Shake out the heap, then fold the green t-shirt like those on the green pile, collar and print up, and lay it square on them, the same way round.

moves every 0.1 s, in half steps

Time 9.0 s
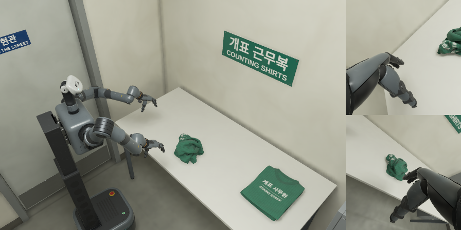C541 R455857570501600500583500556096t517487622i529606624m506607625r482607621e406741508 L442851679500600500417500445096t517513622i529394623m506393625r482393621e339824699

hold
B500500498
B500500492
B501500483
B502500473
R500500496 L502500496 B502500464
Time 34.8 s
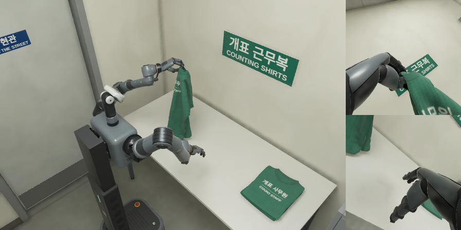C541 R521857555501600500575500566096t517487622i529606623m506607625r482607621e480741487 L506747649583553517448585489000t517455620i525440624m506440624r487444621e394801674

L496464505
L499482502501502496500
hold
hold
hold
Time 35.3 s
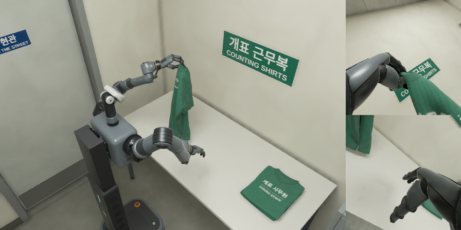C541 R521857555501600500575500566096t517487622i529606623m506607625r482607621e480741487 L506742650585550516451587490000t517455620i525440624m506440624r487445621e394800674

hold
hold
hold
hold
hold
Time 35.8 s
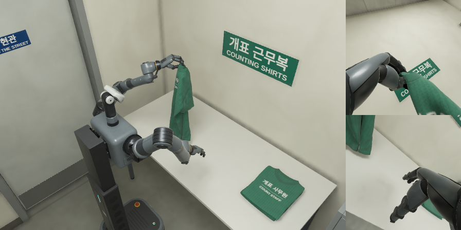C541 R521857555501600500575500566096t517487622i529606623m506607625r482607621e480741487 L506742650585550516451587490000t517455620i525440624m506440624r487445621e394800674

hold
hold
hold
hold
hold
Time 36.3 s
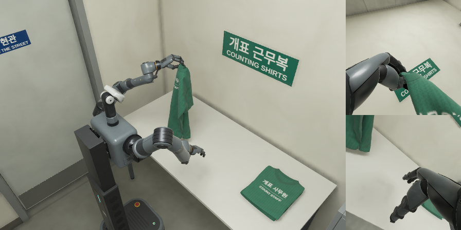C541 R521857555501600500575500566096t517487622i529606623m506607625r482607621e480741487 L506742650585550516451587490000t517455620i525440624m506440624r487445621e394800674

R500494500 L497494500
R500482500e500482500 L497480500e499478502
R498466499e500466500 L498464499e499462502
R498452499e496454499 L498452499e502452501
R498446499e489450501 L498448499e503450500
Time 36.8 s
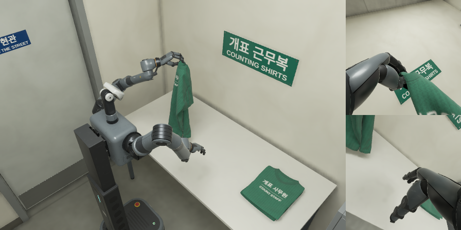C541 R521850555501600500575500566096t517487622i529606623m506607625r482607621e479735487 L506736650585550516451587490000t517455620i525440624m506440624r487445621e394794674

R500452500e494454500 L498450499e503454500
R500460500e502460501 L499458502e500458500
R500462500e503460500 L500460500e500460500
R500460500e501460498 L500460500e500458500
R500460500e501460498 L498460499e500460500
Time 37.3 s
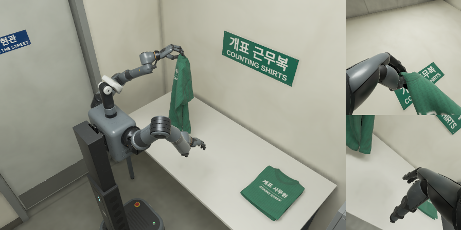C541 R521838555501600500575500566096t517487622i529606623m506607625r482607621e479723487 L506724650585550516451587490000t517455620i525440624m506440624r487445621e394782674

R498460499e503460500 L498460499e500460500
R498468499e511464499 L498466499e498464499
R500482500e513480501 L500482500
R500496500
hold
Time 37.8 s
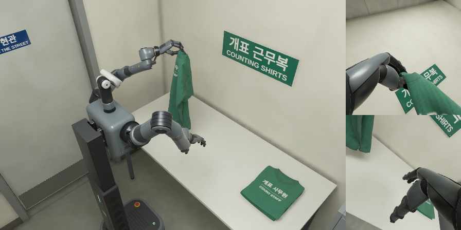C541 R521832555501600500575500566096t517487622i529606623m506607625r482607621e481716487 L505717650585550516451587490000t517455620i525440624m506440624r487445621e394775674

hold
hold
hold
hold
hold
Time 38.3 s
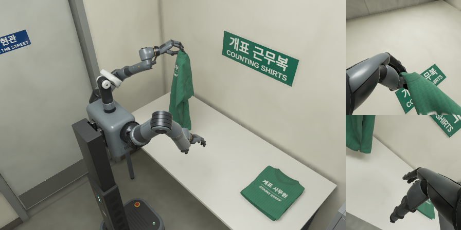C541 R521832555501600500575500566096t517487622i529606623m506607625r482607621e480716487 L506717650585550516451587490000t517455620i525440624m506440624r487445621e394775674

L500450500
L500426500
L497524497
L497628497
L499534502
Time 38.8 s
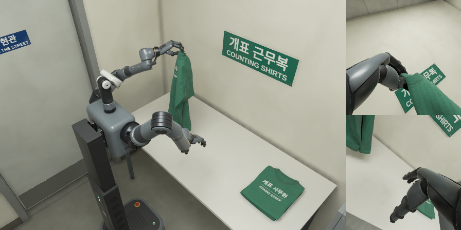C541 R521832555500600500575500566096t517487622i529606623m506607625r482607621e480716487 L506718650585551516450586490000t517455620i525440624m506440624r487445621e393779674

R499498504 L499398504500500500500e526420501
L497468497
L498600490
L500530497
L499396504
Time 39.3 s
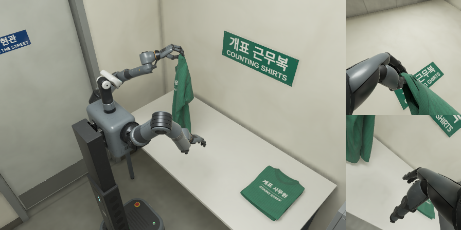C541 R521832555500600500575500566096t517487622i529606623m506607625r482607621e480716487 L506724649584551517450586490000t516455620i525440624m506440624r487445621e393778674

L497450500t504481491e506460502
L497580495
L500572497m500508497
L499490502
L499464502
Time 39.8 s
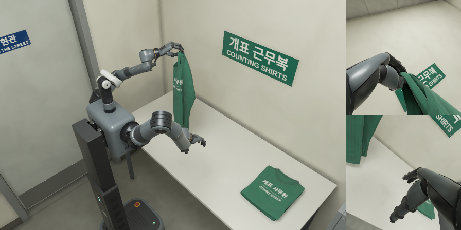C541 R521832556501600500575500566096t517487622i529606623m506607625r482607621e480716487 L505719650585550517451587490000t516455620i525440624m506440624r487445621e393776674

hold
hold
hold
hold
hold
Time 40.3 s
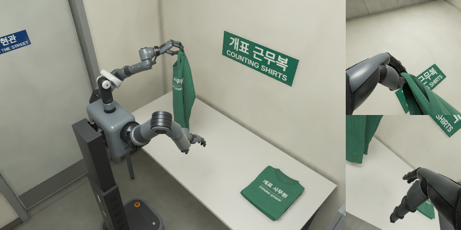C541 R521832555500600500575500566096t517487622i529606623m506607625r482607621e480716487 L506717650585550517451586490000t516455620i525440624m506440624r487445621e394775674

hold
hold
hold
hold
E500498
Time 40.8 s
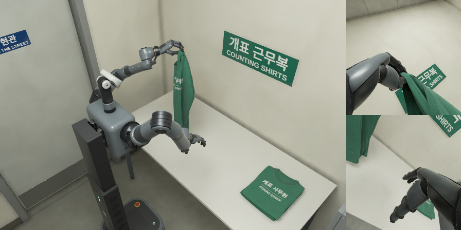C541 R521832555501600500575500566096t517487622i529606623m506607625r482607621e480716487 L506717650585550517451586490000t516455620i525440624m506440624r487445621e394775674

E500482
E500457
E500435
E500432
E500450
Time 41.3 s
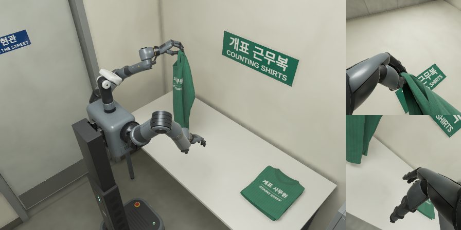C541 R521832555501600500575500566096t517487622i529606623m506607625r482607621e480716487 L506717650585550517451586490000t516455620i525440624m506440624r487445621e394775674

hold
hold
hold
hold
hold
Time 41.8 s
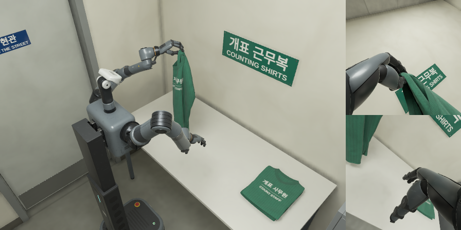C541 R521832555501600500575500566096t517487622i529606623m506607625r482607621e480716487 L506717650585550517451586490000t516455620i525440624m506440624r487445621e394775674

hold
hold
hold
hold
hold
hold
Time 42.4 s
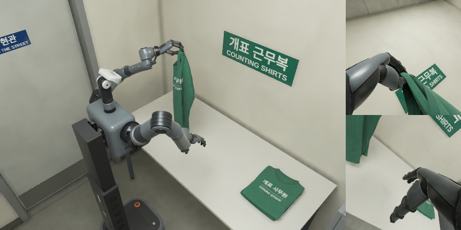C541 R521832555501600500575500566096t517487622i529606623m506607625r482607621e480716487 L506717650585550517451586490000t516455620i525440624m506440624r487445621e394775674

R504498501
R515492505503502497500
R529484509505506494500
R546476514508508491500e506514481
R561466518510510488500e508520472
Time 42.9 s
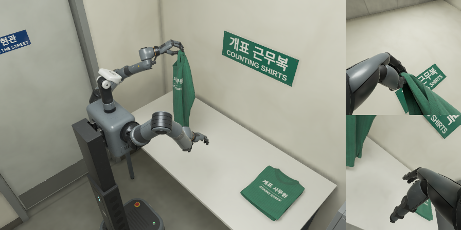C541 R527829558504600503577495563096t517487622i529606623m506607625r482607621e481717486 L505717650585550517451586490000t516455620i525440624m506440624r487445621e394775674

R575456517513514488500e509524471
R586448517515516486500e511528469
R595442513515520486500e515534468
R601438508516522488500e518540468
R605434504518524489500e520546467
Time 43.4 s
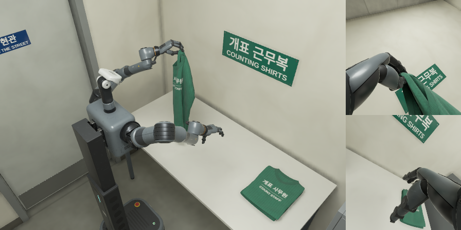C541 R551814562517597515585478548096t517487622i529606623m506607625r482607621e484725478 L505717650585550517451586490000t516455620i525440624m506440624r487445621e394774674

R603436497519526493500e522552469
R597440492518528500500e525556471
R589446489519526506500e528560477
R576458492521522513500e530562481
R562468498520518520500e533564489
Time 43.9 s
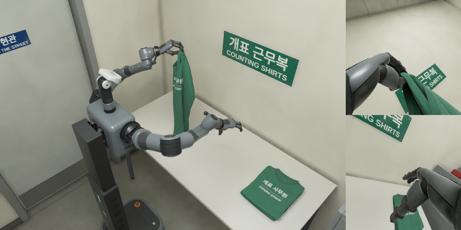C541 R576799561519594528594475523096t517487622i529606623m506607625r482607621e491739471 L506717650585550517451586490000t516455620i525440624m506440624r487445621e394775674

R547478507520512525500e535566496
R530488518523504531500e536562505
R512490535527494534500e536558513
R495492549527486536500
R482486561530480536500
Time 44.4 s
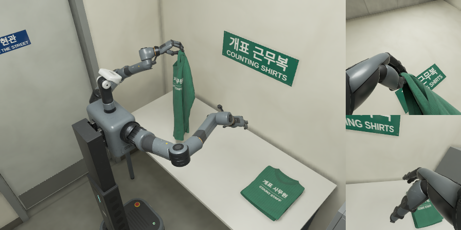C541 R582795568491588547598499521096t517487622i529606623m506607625r482607621e500756473 L506717650585550517451586490000t516455620i525440624m506440624r487445621e394775674

R468478570532472533500
R457470577533466532500
R452460577536464529500e531540537
R447450573537464524500e527530536
R446444565537466519500e522526535
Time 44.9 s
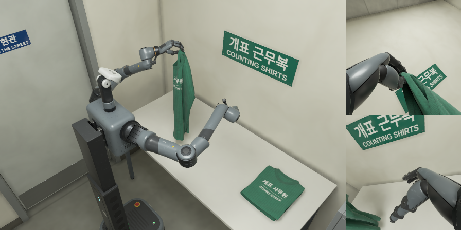C541 R571786587455565561586514548096t517487622i529606623m506607625r482607621e509768482 L506717650585550517451586490000t516455620i525440624m506440624r487445621e393774674

R447444558535466515500e519526533
R454442547533470510500e518522534
R462448538529474509500e513514527
R468456528525480508500e510510522
R475466520519484506500e507508517
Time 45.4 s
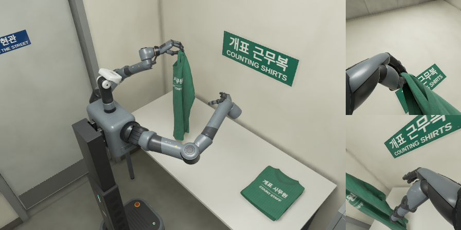C541 R557770600430539560566504575096t517487622i529606623m506607625r482607621e513773490 L506717650585550517451586490000t516455620i525440624m506440624r487445621e394775674

R482478511513490503500
R490488505
hold
R501498498502500501500
hold
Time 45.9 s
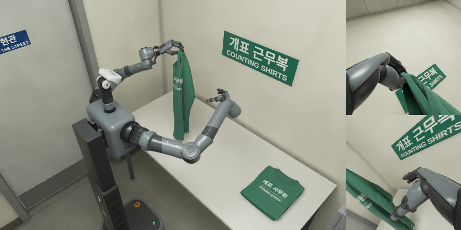C541 R555767602427534559563500578096t517487622i529606623m506607625r482607621e514774492 L506717650585550517451586490000t516455620i525440624m506440624r487445621e394775674

R500500500500500500500
L498498499500502500500
L496498499500506500500
R498500499 L493496499500510500500
L491496498498516499500
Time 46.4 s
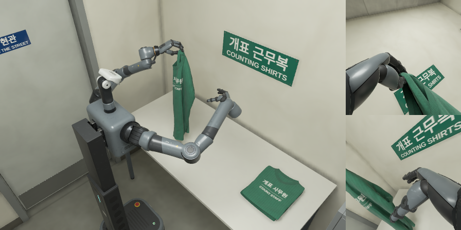C541 R555767602427534559563500578096t517487622i529606623m506607625r482607621e514774492 L505717650585551513450586492000t516455620i525440624m506440624r487445621e392774675

L490494496498520499500
L489494498500524500500
L487492499500526500500
L487494499500528500500
L487492497500528500500
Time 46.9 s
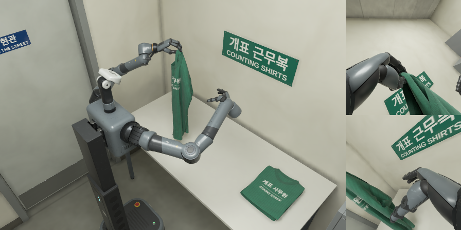C541 R555767602427534559563500578096t517487622i529606623m506607625r482607621e514774492 L503716649586551494450586503000t517455620i525440624m506440624r487445621e385772676

L487492497500528500500
L487492497498526499500
L489492498498526499500
L490494496500526500500
L490492496500528500500
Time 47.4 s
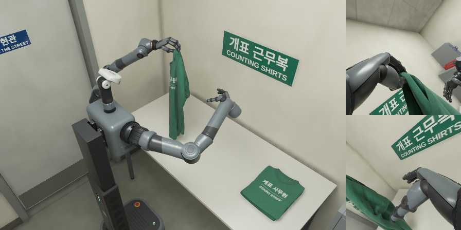C541 R554767602427534559563500578096t517487622i529606623m506607625r482607621e514774492 L499714647582550473452587516000t517455620i525440624m506440624r487445621e380768677

L491494495500528500500
L491494495500528500500
L491496495499528502500
L491494495499528502500
L491494495500528500500
